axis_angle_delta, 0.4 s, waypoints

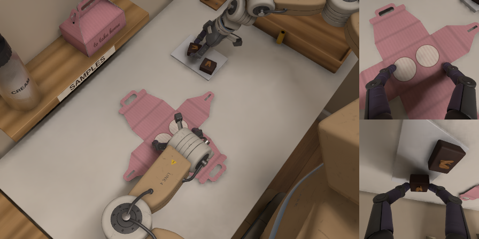R 611 -240 48, 45 22 -86, -44 90 0, 37, tips 0 -27 146, 0 27 146. L 462 26 16, 50 -28 -82, -49 -87 0, 103, tips 0 61 146, 0 -59 147. Base. Camera 185 349 1003, 28 -34 -90, -75 -66 2

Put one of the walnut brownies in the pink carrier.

right position: -3.0 5.3 3.9; rotation: -0.06 0.04 -1.00 6.1; gripper: 2.3; thumb: 0.0 0.2 0.0; index: 0.0 -0.3 -0.1
left position: -1.4 1.2 3.6; rotation: -0.46 0.71 0.53 0.5; gripper: 12.6; thumb: 0.0 1.4 0.0; index: 0.0 -1.5 0.0
base: 0.0 0.0 0.0
